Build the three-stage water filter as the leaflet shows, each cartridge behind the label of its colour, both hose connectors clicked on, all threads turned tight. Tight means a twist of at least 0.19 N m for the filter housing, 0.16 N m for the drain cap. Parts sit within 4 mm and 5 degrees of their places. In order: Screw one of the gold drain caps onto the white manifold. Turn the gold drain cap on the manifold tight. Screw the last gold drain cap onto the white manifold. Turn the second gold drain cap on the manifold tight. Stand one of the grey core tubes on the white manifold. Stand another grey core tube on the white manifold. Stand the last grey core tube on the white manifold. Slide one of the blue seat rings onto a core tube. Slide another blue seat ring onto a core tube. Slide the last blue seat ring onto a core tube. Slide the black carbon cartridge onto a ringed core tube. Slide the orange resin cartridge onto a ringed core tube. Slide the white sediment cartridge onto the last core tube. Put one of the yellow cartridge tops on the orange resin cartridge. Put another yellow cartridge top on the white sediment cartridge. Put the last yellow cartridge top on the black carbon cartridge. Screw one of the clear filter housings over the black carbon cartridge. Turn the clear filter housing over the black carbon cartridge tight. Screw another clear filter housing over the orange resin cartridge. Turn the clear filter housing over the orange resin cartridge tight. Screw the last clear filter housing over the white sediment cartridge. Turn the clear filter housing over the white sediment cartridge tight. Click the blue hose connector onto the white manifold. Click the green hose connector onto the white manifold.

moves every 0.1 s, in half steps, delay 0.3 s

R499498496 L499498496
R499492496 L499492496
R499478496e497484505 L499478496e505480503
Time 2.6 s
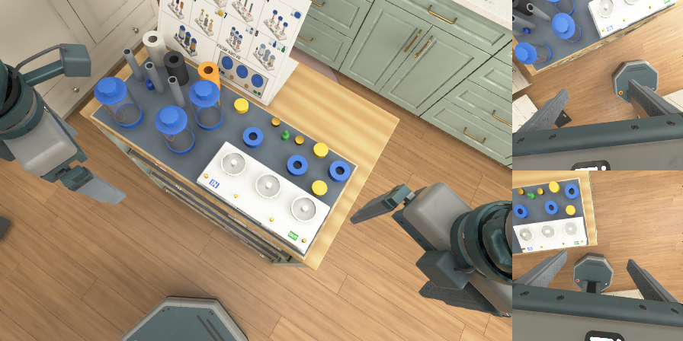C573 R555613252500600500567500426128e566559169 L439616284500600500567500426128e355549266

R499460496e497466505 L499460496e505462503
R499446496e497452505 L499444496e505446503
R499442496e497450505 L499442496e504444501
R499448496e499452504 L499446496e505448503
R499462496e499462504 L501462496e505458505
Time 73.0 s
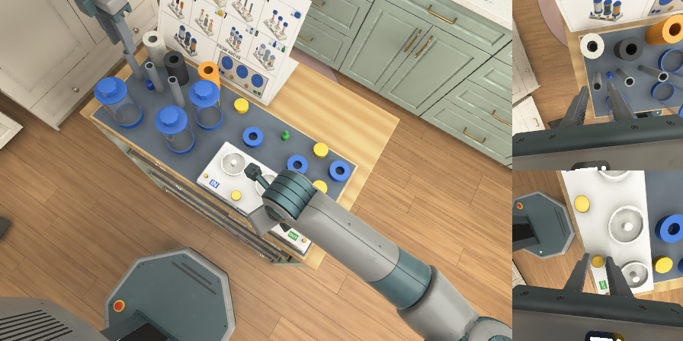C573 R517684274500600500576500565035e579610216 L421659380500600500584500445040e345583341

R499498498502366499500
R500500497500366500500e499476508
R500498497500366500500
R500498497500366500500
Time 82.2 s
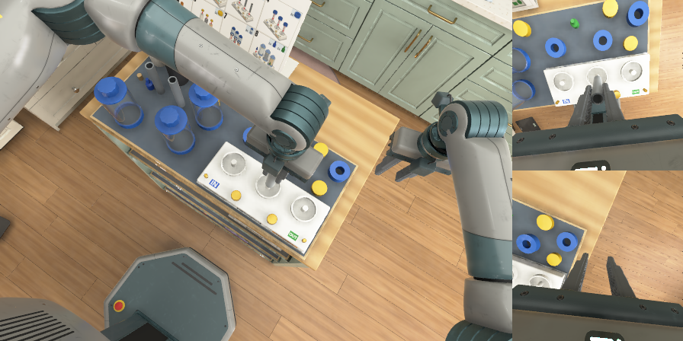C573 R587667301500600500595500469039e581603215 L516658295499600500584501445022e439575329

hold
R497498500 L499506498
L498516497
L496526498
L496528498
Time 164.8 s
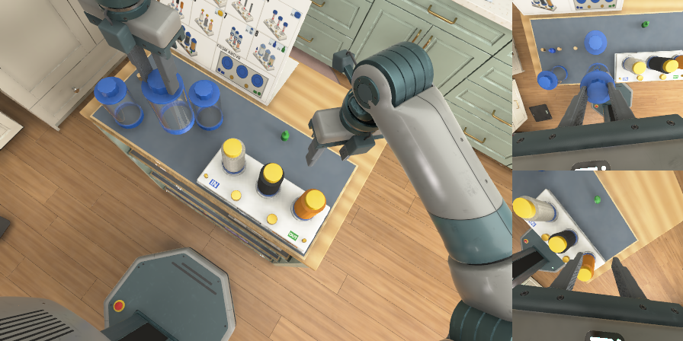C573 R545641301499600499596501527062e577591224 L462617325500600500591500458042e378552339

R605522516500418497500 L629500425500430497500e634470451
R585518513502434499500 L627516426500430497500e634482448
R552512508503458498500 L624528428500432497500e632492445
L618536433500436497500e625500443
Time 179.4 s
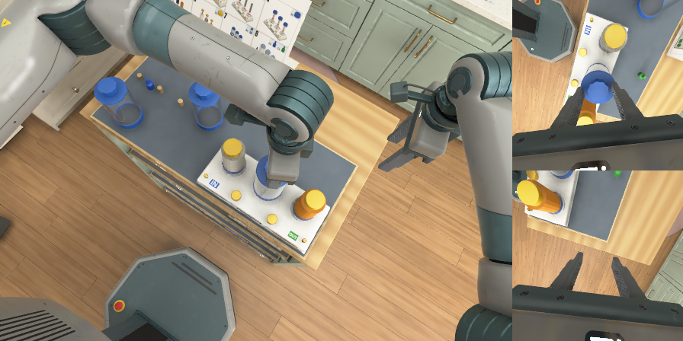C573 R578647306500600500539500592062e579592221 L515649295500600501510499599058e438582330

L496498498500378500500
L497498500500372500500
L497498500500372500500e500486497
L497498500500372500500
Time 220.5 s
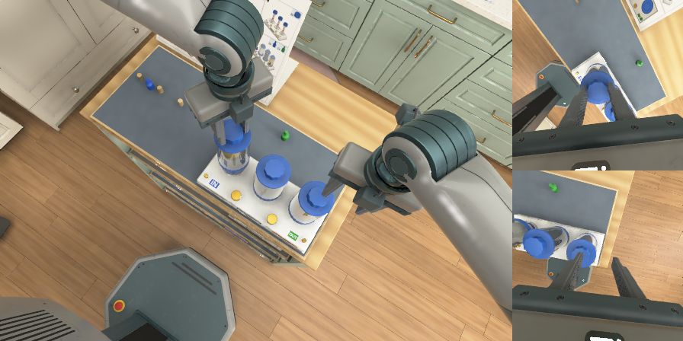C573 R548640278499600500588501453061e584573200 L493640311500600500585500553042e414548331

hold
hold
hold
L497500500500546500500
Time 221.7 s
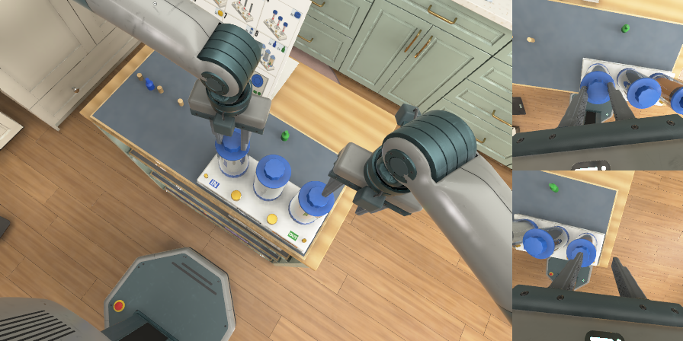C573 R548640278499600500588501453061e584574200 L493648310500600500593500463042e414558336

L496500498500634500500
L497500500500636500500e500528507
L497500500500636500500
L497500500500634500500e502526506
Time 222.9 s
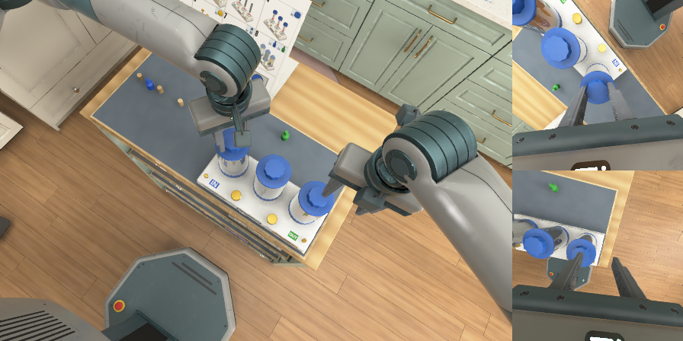C573 R548640278499600500588501453061e584574200 L493649310500600500405500470042e413572340

L497500500500634500500e504518502
L497500500500634500500
L497500500500634500500e504520502
L497500500500634500500
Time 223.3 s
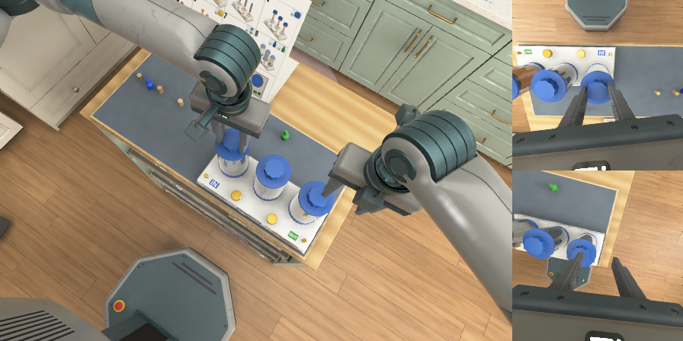C573 R548640278499600500588501453061e584574200 L493649310500600500413500549042e413576341

L497500500500628500500e501514502
L497500500500590500500
L497500500500546500500
hold
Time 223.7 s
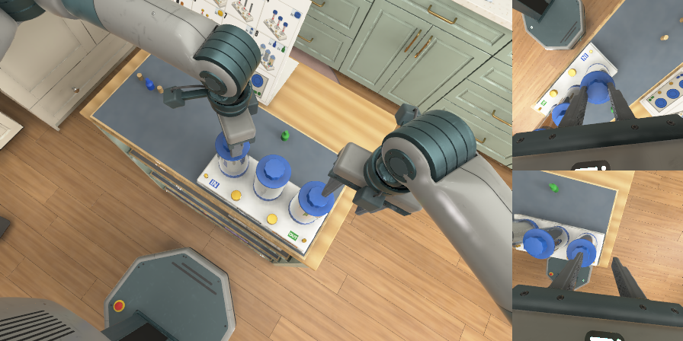C573 R548640278499600500588501453061e584573200 L493649310500600500476500597042e413579341

hold
hold
L497502500500500500516
hold
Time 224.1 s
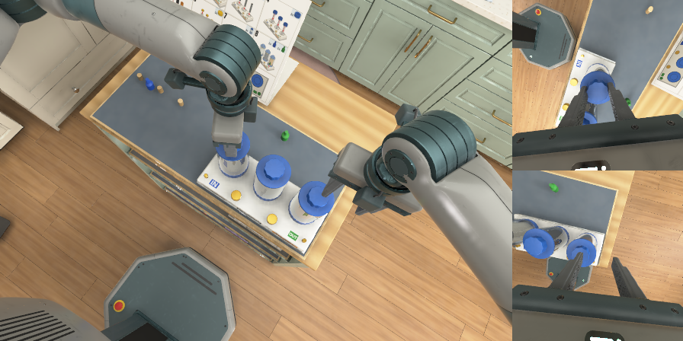C573 R548640278499600500588501453061e584574200 L493649310500600500505500600042e413580341

hold
hold
L498496497500492500500
L496496498500456500500
L497496500500416500500
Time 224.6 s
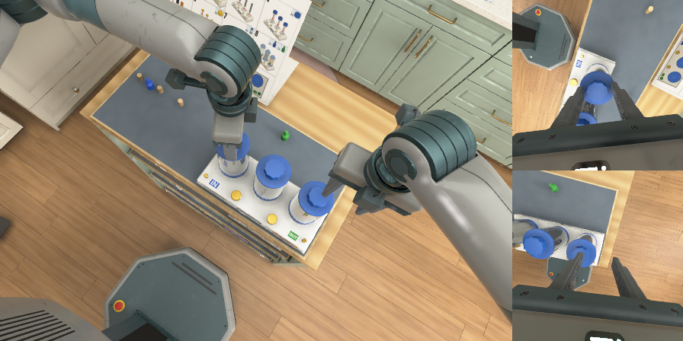C573 R548640278499600500588501453061e584574200 L493649311500600500506500600058e413580341

L497498500500386500500e499486498
L497498500502374499500
L497498500502372499500
L497498500500372500500
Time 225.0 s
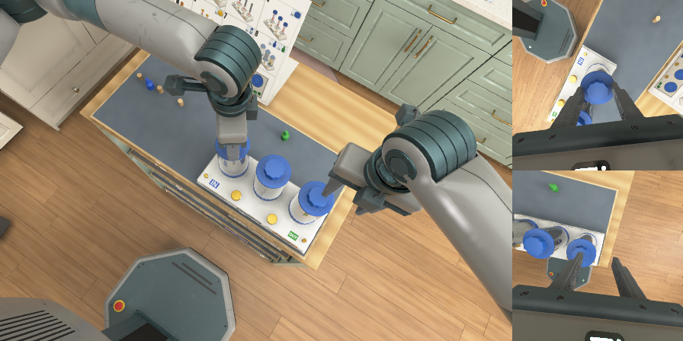C573 R548640278499600500588501453061e584574200 L493649310500600500483500599058e413580341

L497498500500372500500e500484497
L497498500500372500500
L497496500500372500500
L498498497500372500500
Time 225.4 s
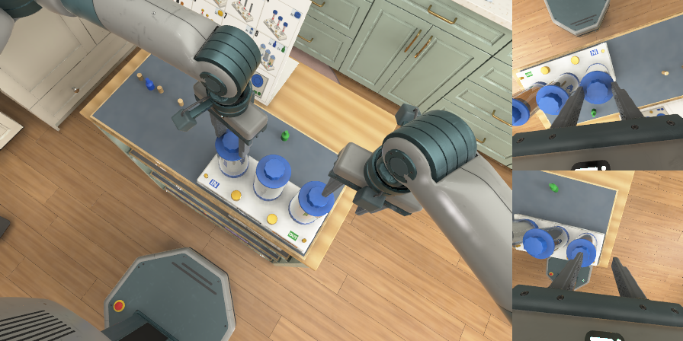C573 R548640278499600500588501453061e584574200 L493649310500600500420500559058e413577341

L496498498500370500500e502484496
L497498500500370500500
L497496500500372500500
L499496498500372500500e504480495
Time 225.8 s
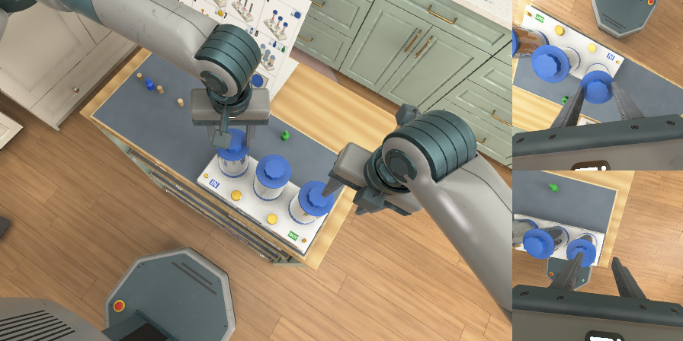C573 R548640278499600500588501453061e584574200 L493649310500600500401500485058e413574340

L496498498500372500500
L497498500500372500500
L496498498500372500500e502478493
L497498500500372500500
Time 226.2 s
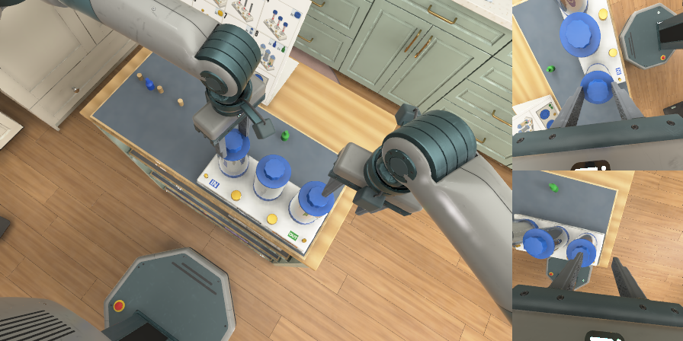C573 R548640278499600500588501453061e584574200 L493649310500600500440500420058e413570340

L497496500500372500500
L496498498500372500500e506478491
L497498500500372500500
L497498500500372500500
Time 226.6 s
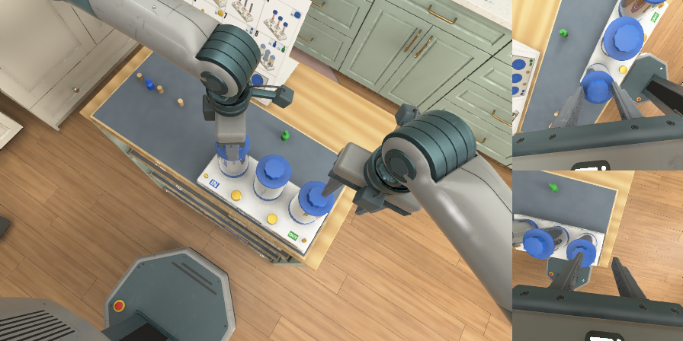C573 R548640278499600500588501453061e584574200 L493649310500600500514500401058e414566338

L497496500500372500500e506476491
L497496500500372500500
L496496498500372500500e506470488
L496498498499372498500
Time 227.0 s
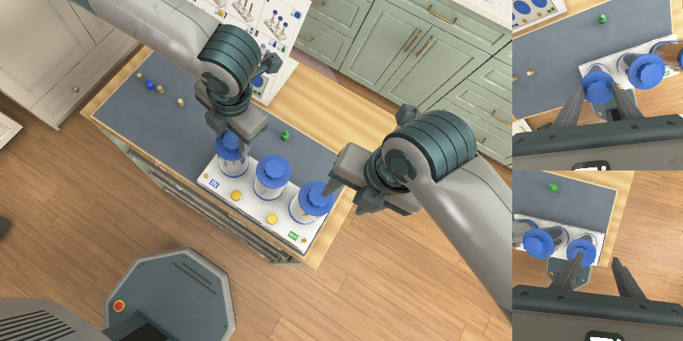C573 R548640278499600500588501453061e584574200 L493649310500600500580500440058e414561337

L497498500502372499500e506468485
L497498500500378500500
L499498498500414500500
hold
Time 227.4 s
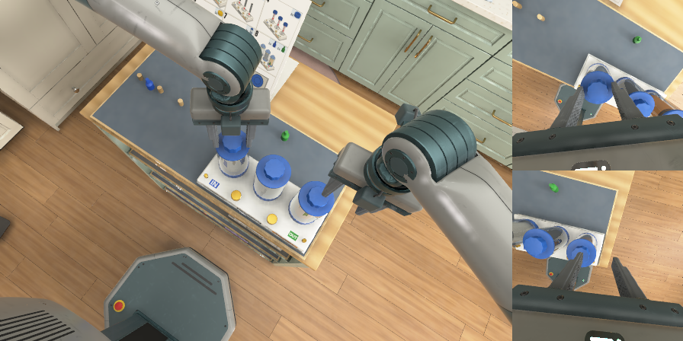C573 R548640278499600500588501453061e584573200 L493649310500600500599500514058e415556335

L497498500
hold
hold
hold
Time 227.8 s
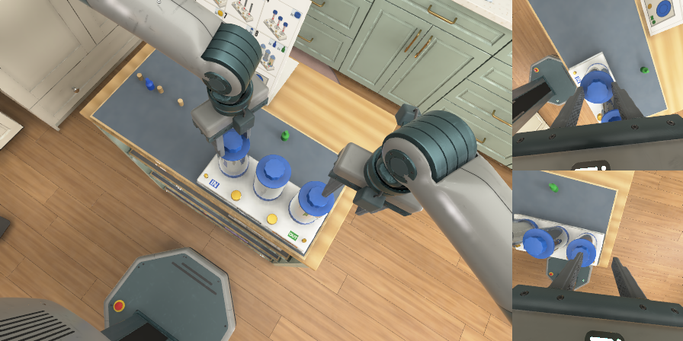C573 R548640278499600500588501453061e584573200 L493649310500600500576501565058e416552333

hold
L496498498500500500460
L496498498500500500460
L497498500502500499460
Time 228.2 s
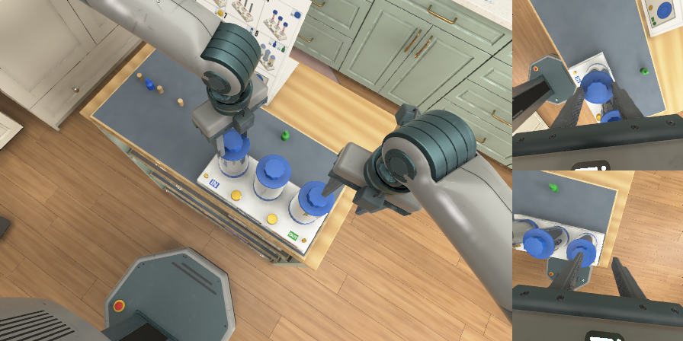C573 R548640278499600500588501453061e584573200 L493649310500600500576500565058e416552333

L497498500502500499490
L497498500502522499490
L497498500502564499490e500518507
L497498500500602500500
L497498500500622500500
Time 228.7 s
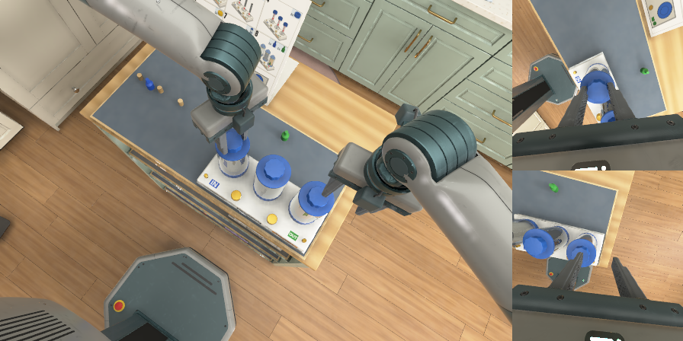C573 R548640278499600500588501453061e584573200 L493649310500600500576500565042e416552333

L497498500499628498500e497536515
L497498500499628498500
L497498500499628498500
L497498500499628498500e497532512
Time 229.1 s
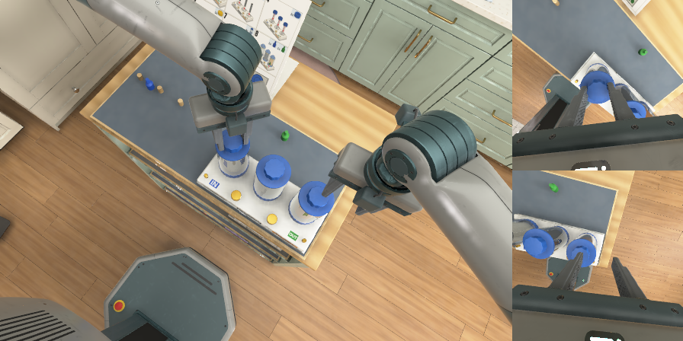C573 R548640278499600500588501453061e584573200 L493649310499600500598500521042e415556334

L497498500499628498500
L497498500499628498500
L497498500499628498500e496532511
L497498500499628498500
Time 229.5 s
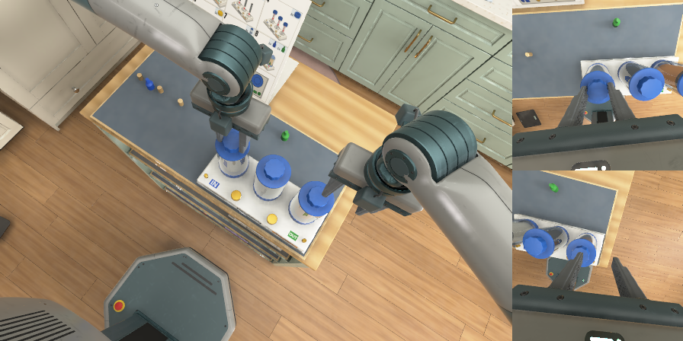C573 R548640278499600500588501453061e584573200 L493649310500600500584500446042e414561337

L497498500499628498500
L497498500500628500500e500526507
L497498500498628501500
L497498500498628501500
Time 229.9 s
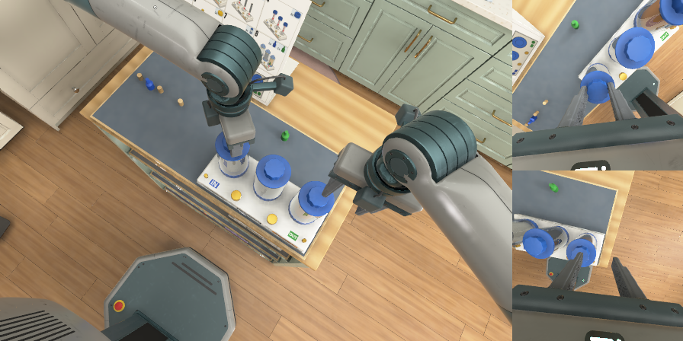C573 R548640278499600500588501453061e584574200 L493649310500600500521500402042e414566338

L497498500498628501500e499524506
L496498501498630501500
L496498501498630501500e502520503
L496498501498628501500
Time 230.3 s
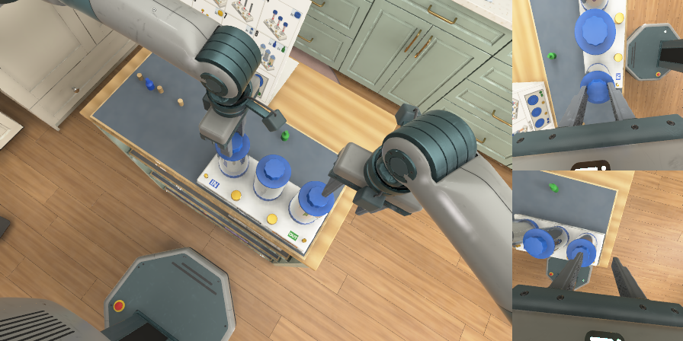C573 R548640278499600500588501453061e584573200 L493649310500600501446501416042e414570340

L496498501498628501500
L497498500498628501500e504518502
L497498500500628500500
L497498500501628502500
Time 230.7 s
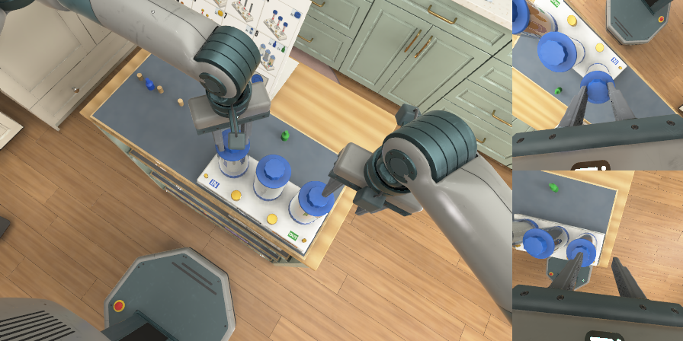C573 R548640278499600500588501453061e584574200 L493649310500600500402501478042e413573340

L497498500501628502500e504518502
L497500500501628502500
L497500500500628500500e501512502
L497500500500628500500
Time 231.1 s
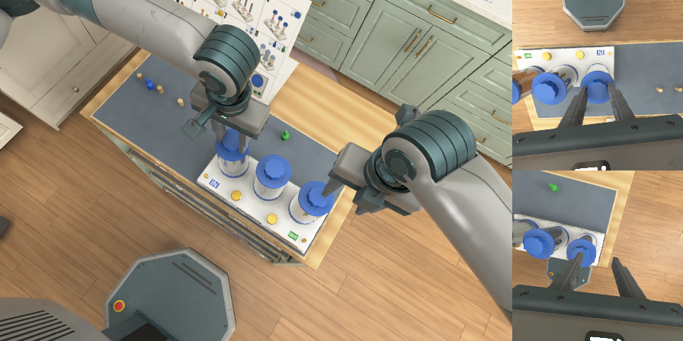C573 R548640278499600500588501453061e584574200 L493649310500600500415501553042e413577341

L497498500500606500500
L497498500500564500500
hold
hold
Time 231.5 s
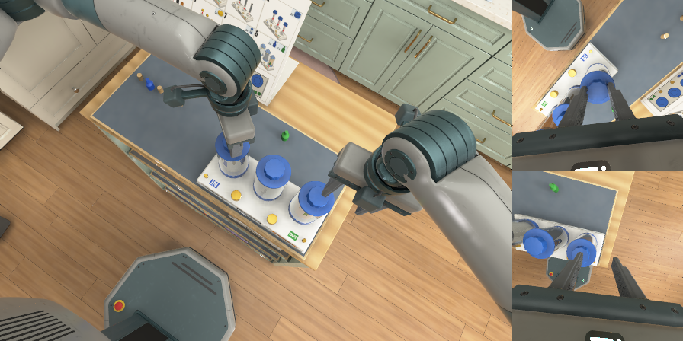C573 R548640278500600500588501453061e584574200 L493649310500600500477500597042e413579341

hold
L497498500502500499515
hold
hold
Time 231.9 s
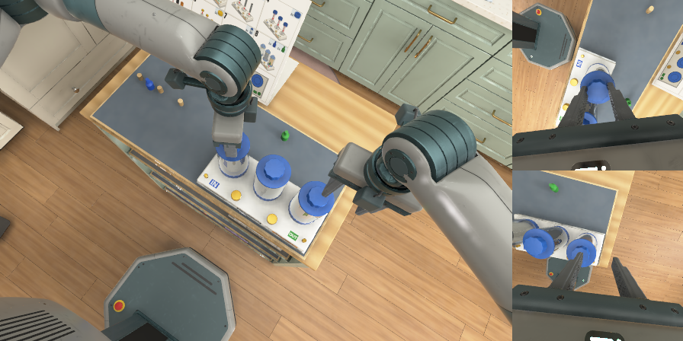C573 R548640278499600500588501453061e584574200 L493649310500600500505500600042e413580341

hold
L497498500500492500500
L497500500500456500500
L497500500500414500500e503492498
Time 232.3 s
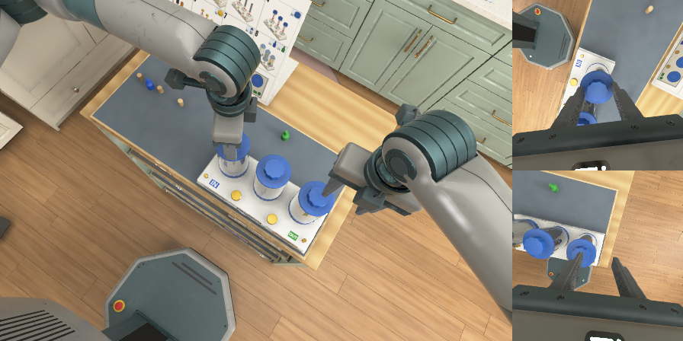C573 R548640278499600500588501453061e584574200 L493649310500600500506500600057e413580341

L496500498500384500500
L498498497500374500500
L496496498500372500500e505486496
L497498500500372500500
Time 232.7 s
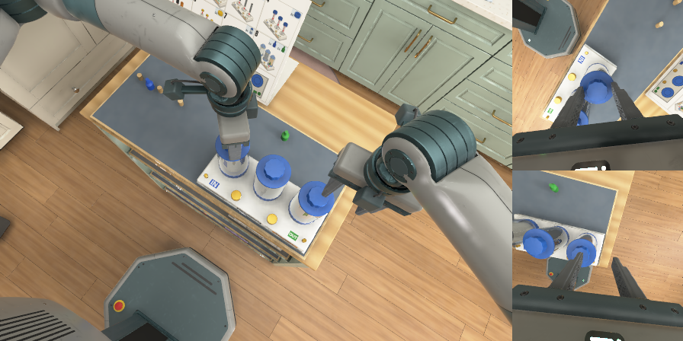C573 R548640278499600500588501453061e584574200 L493650311500600500474500597057e413580341

L497498500500372500500
L497498500500372500500e500484497
L497498500500372500500
L497498500500370500500
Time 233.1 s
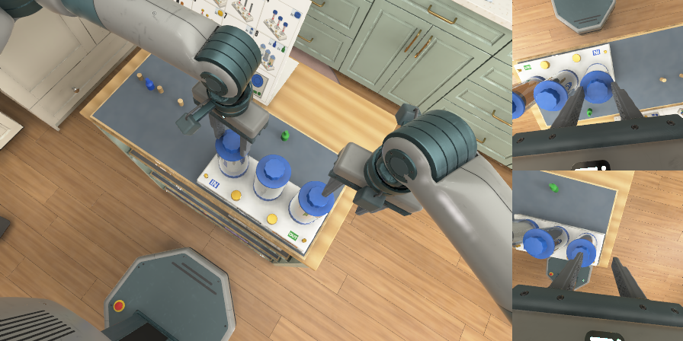C573 R548640278499600500588501453061e584573200 L493649310500600500414500551057e413577341

L498498497500370500500e500486497
L496498498500370500500
L497498500500372500500
L497498500500372500500e504482495
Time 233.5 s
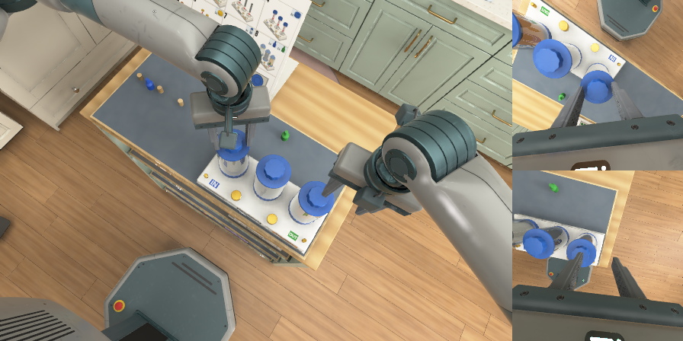C573 R548640278499600500588501453061e584573200 L493649310500600500403500475057e413574340

L497498500500372500500
L497498500500372500500
L496498498500372500500e507480492
L496500498500372500500
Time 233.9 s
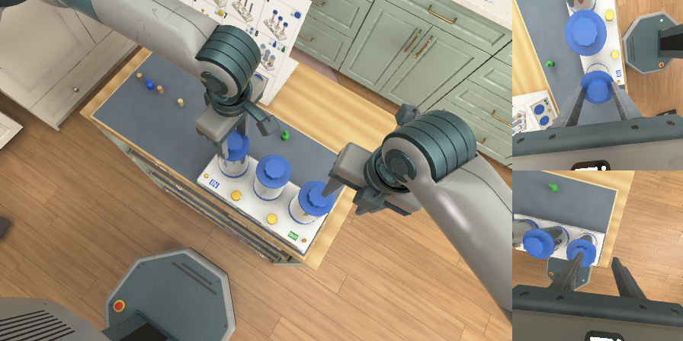C573 R548640278499600500588501453061e584574200 L493650310500600500449500414057e413571340

L497498500500370500500
L497498500500370500500e504476492
L497498500500372500500
L497498500500372500500
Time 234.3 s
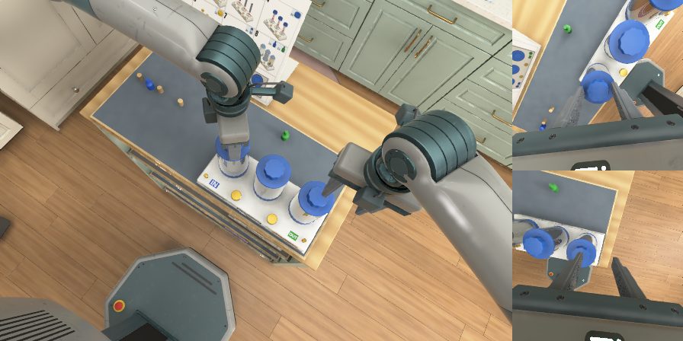C573 R548640278499600500588501453061e584574200 L493650310500600500525500403057e414567339

L498498497500372500500e506478491
L496498498500370500500
L497498500500372500500
L497498500500372500500e506474488
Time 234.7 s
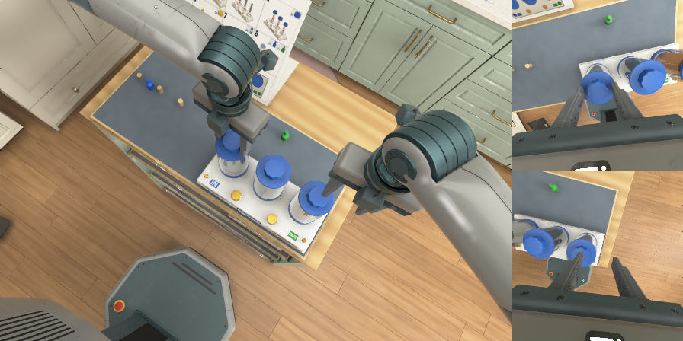C573 R548640278499600500588501453061e584573200 L493650310500600500586500449057e414562337

L497498500500372500500
L497498500502378499500
L496498498502414499500
hold
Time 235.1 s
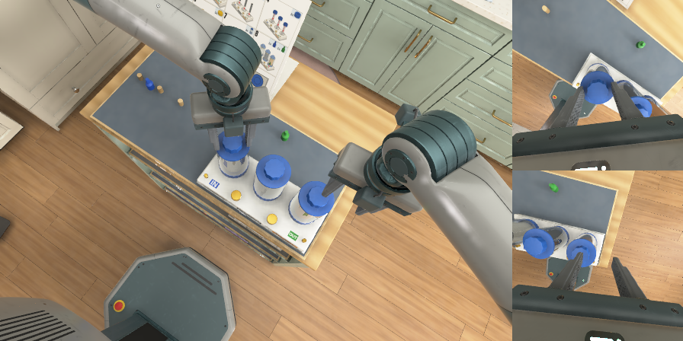C573 R548640278499600500588501453061e584574200 L493650311499600500597501525057e415558335

hold
L497498500499498498500
hold
L497498500500500500460
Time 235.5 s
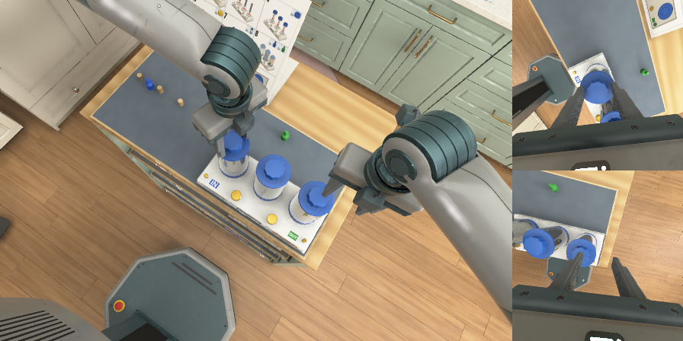C573 R548640278499600500588501453061e584574200 L493650310500600500575500567057e416553333

L497500500500500500460
L496500498500500500460
L497500500500500500490
L497500500500508500490e504500499
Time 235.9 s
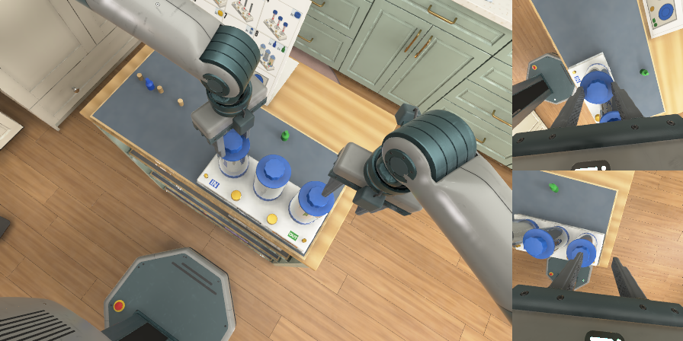C573 R548640278499600500588501453061e584574200 L493650310500600500574500567044e415554333

L497500500500544500490e502510503
L497500500500586500500
L497500500500616500500
L497500500500626500500e495536516
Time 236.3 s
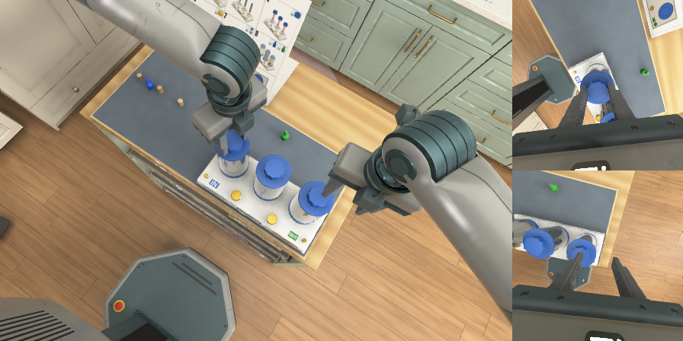C573 R548640278499600500588501453061e584574200 L493650310500600500576500565042e416553333

L497500500500628500500
L497500500500630500500
L497500500500630500500e498532511
L497500500500628500500
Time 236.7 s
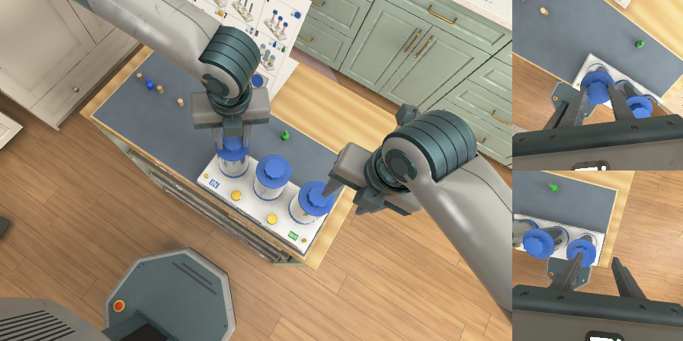C573 R548640278499600500588501453061e584574200 L493650310500600500600500503042e415558335

L496500498500628500500
L496500498500628500500e502532509
L497500500500630500500
L497500500500630500500e502526506
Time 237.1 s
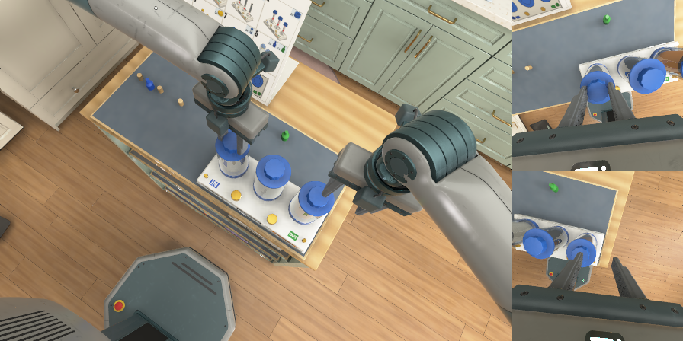C573 R548640278499600500588501453061e584574200 L493650310500600500573500431042e414563337

L497500500500628500500
L497500500500628500500
L497500500500628500500e502526506
L496500501500628500500
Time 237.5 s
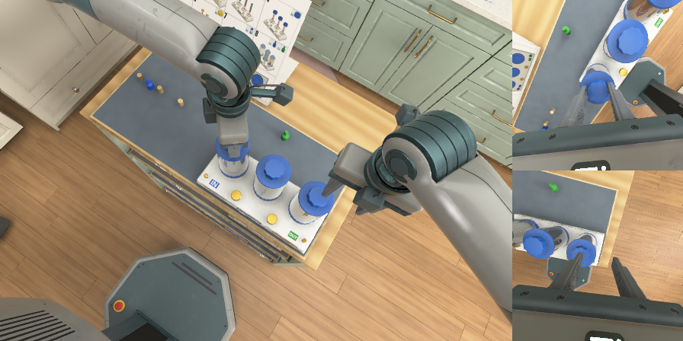C573 R548640278499600500588501453061e584574200 L493650310500600500503500400042e414567339

L496500501500628500500e502518503
L496500501500630500500
L496500501500630500500
L496500501500628500500e502520503
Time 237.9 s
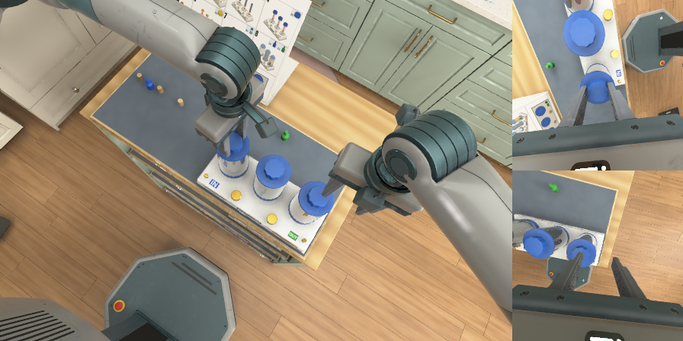C573 R548640278499600500588501453061e584573200 L493650310500600500432500427042e413571340

L497500500500628500500
L497500500500628500500
L497500500500630500500e504518502
L497500500500630500500
